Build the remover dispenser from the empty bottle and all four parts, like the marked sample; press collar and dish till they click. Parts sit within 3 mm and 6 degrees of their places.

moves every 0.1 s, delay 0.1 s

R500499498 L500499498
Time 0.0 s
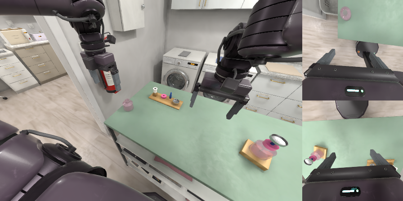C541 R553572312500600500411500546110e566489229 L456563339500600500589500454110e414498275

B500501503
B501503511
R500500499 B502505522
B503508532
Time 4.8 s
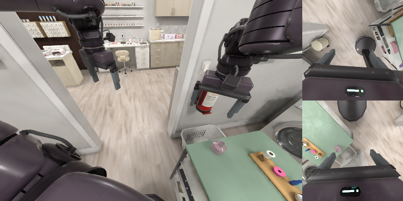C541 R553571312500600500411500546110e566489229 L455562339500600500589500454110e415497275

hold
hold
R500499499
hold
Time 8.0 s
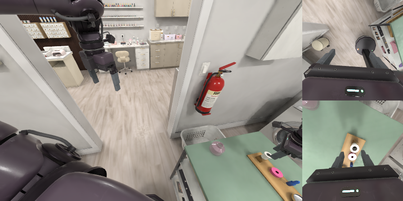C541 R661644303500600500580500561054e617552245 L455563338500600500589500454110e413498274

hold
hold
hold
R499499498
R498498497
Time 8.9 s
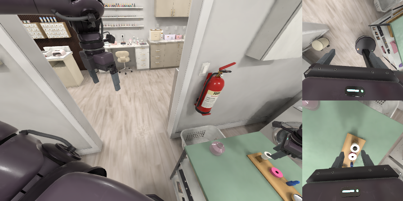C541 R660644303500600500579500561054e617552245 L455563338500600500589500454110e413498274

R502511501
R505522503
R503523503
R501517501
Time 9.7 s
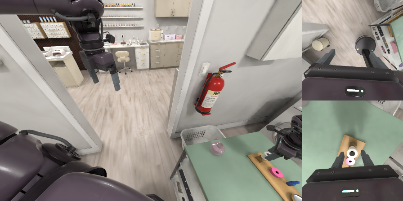C541 R662654305500600500579500561054e614560250 L455563338500600500589500454110e413498274

hold
hold
hold
hold
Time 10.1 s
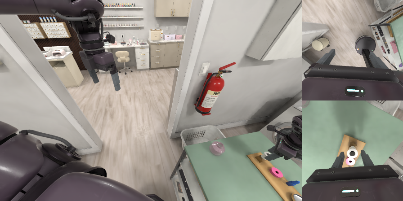C541 R662654305500600500579500561038e615559249 L455563338500600500589500454110e413498274

hold
hold
hold
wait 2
R499488498
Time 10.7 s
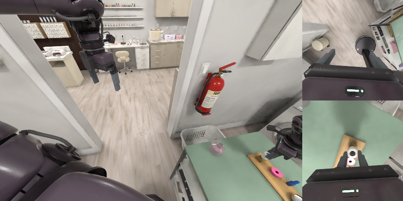C541 R662654305500600500579500561032e615559249 L455563338500600500589500454110e413498274

R498476498
R493466499
R486463500
R473465504
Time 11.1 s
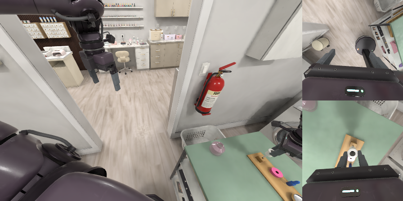C541 R660641305500600501579499561032e617550245 L455563338500600500589500454110e413498274

R460471507
R452479510
R449486511
R448490511
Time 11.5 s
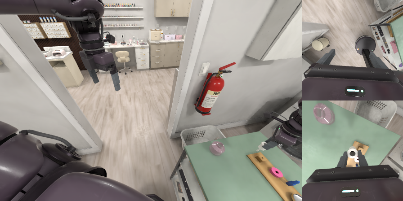C541 R641631310500600501579499561032e618543240 L455563338500600500589500454110e414498275

R448491511
R448491511
R448492511e490489513
R450495511e487488517
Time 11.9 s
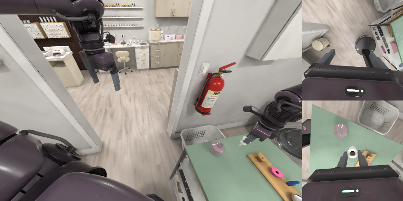C541 R618628315500600501579500561032e616539243 L455563338500600500589500454110e413498274

R454499510
R469508506500500500500
R485514502
R495511500
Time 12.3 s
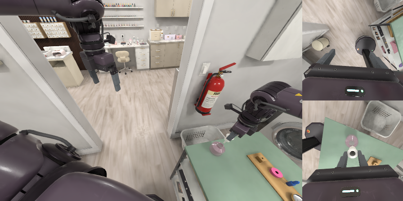C541 R604631318501600500579500561032e613539247 L455563338500600500589500454110e414498274

hold
hold
hold
hold
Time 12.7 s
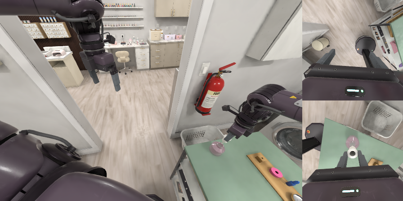C541 R603632318500600500579500561032e613540248 L455563338500600500589500454110e413498274

hold
R501499499
hold
R501499498
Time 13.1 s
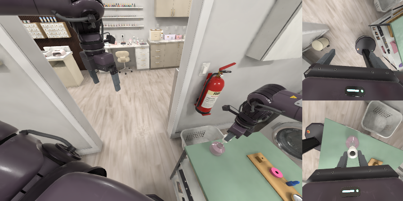C541 R604632318500600500579500561032e613540248 L455563338500600500589500454110e414498274

hold
hold
hold
R500508498501500500500
R500517497
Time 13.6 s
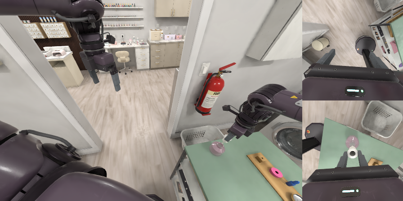C541 R604632318500600500579500561032e613541247 L455563338500600500589500454110e414498274

R500522497
R500522498501500500500
R499518499
R499511499
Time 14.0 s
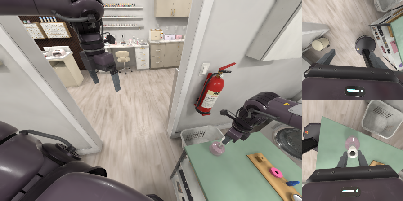C541 R604642318500600501579499561032e614545248 L455563338500600500589500454110e413498274

R500505499
R500501498
hold
hold
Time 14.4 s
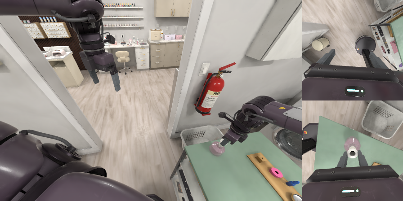C541 R604644318500600502579499561032e614546248 L455563338500600500589500454110e413498274

hold
R500500499
R500500500
R500502499
R499504499
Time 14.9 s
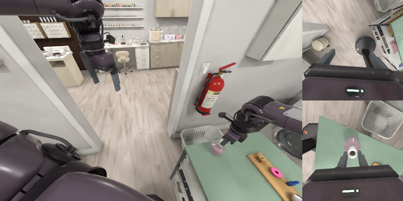C541 R604644318500600502579499561032e614546249 L455563338500600500589500454110e413498274

R500505499
R500505499
R500505498500500501500
R500505498
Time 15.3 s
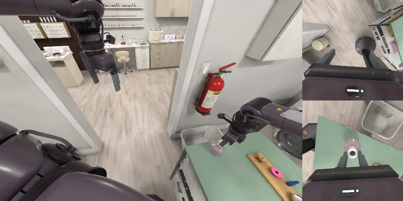C541 R604647318500600501579499561032e614548249 L455563338500600500589500454110e413498274

R500505498
R500505499
R500504499
R500504499
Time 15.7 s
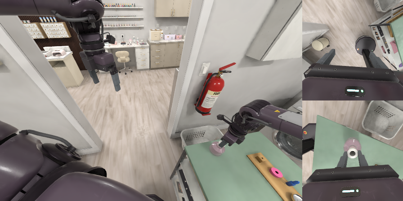C541 R604649318499600501579500561032e614549250 L455563338500600500589500454110e413498274

R500505498
R500505498
R500505499
R500504499
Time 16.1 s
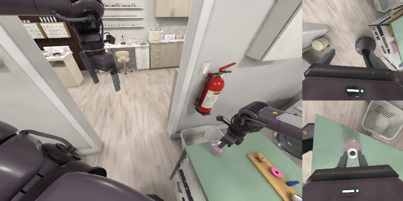C541 R604652318499600501579500561032e614550250 L455563338500600500589500454110e413498274

R500502499
hold
hold
R500500498500500500514
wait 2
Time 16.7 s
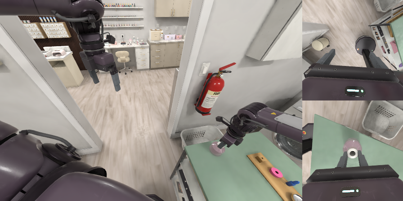C541 R604653318499600501579500561032e614551250 L455563338500600500589500454110e414498274

hold
hold
hold
hold
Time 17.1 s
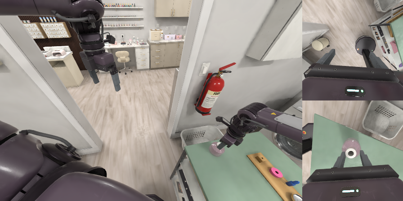C541 R604653318499600501579500561046e614551250 L455563338500600500589500454110e413498274

hold
R503486497500501500500
R508474494500502500484
R521472487500502500500
R535478477500503500500
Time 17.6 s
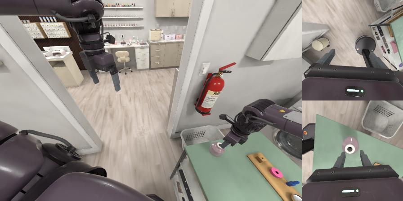C541 R606646316500600501580500560046e615548248 L455563338500600500589500454110e414498274

R544487472500504500500
R547496471500504500500
R548500472499503500500e508498481
R547501472499503500500
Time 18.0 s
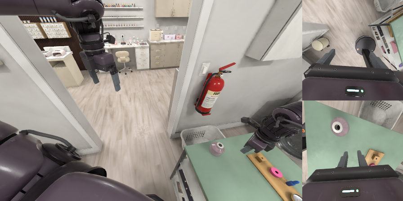C541 R628642304499600501584500555030e621545234 L455563338500600500589500454110e413498275

R546501473500504499500
R545502471500504499500
R546502471500504500500
R546502471500504500500e504510492
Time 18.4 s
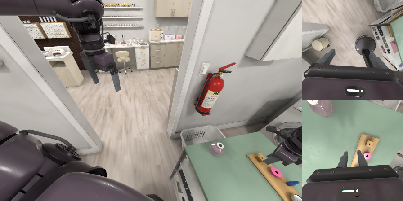C541 R646642293500600501586500550030e624546227 L455563338500600500589500454110e413498275

R546502472499503500500e503512495
R545504473499503500500e501509501
R543511474500504499500e500512506
R537518477500504499500e500520509
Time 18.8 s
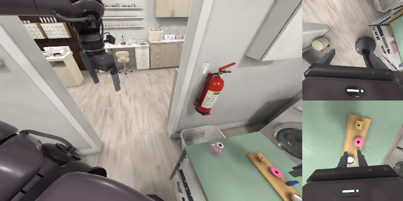C541 R667644282499600500589501546030e625550224 L455563339500600500589500454110e413498275

R523522484
R509520493500501500500
R501512498500501499500
hold
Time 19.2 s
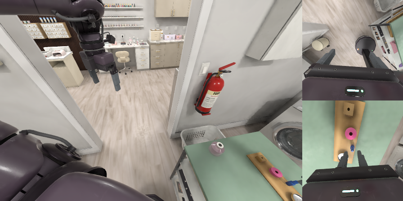C541 R676654276499600500591500542030e625557227 L455563338500600500589500454110e413498275

hold
hold
hold
hold
hold
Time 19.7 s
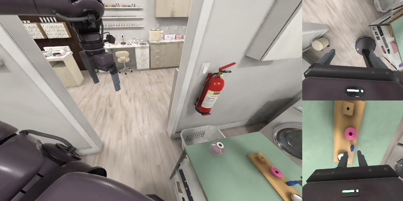C541 R676654276500600500591500542030e625557227 L455563338500600500589500454110e413498275

R498499500
hold
hold
hold
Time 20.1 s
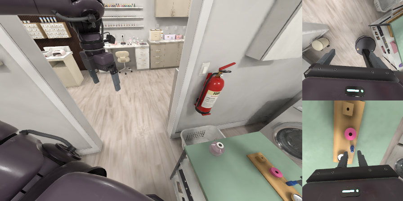C541 R676654277500600500591500542030e625557227 L455563338500600500589500454110e413498275

R498508499
R498517499
R498518499
R498513500
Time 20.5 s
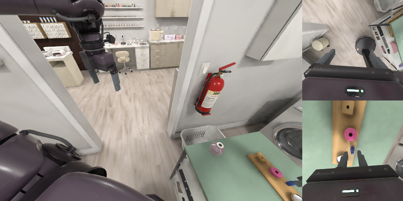C541 R676659277500600500591500542030e625559228 L455563338500600500589500454110e413498275

R498506499
R498501499
hold
R499499499500500500470
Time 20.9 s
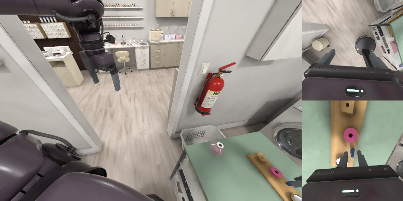C541 R676662277500600500591500542030e625561229 L455563338500600500589500454110e413498275

R499499499
hold
hold
hold
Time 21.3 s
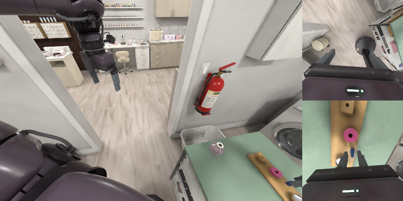C541 R676662277500600500591500542019e625561229 L455563338500600500589500454110e413498275

hold
hold
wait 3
R495486501
R489474505
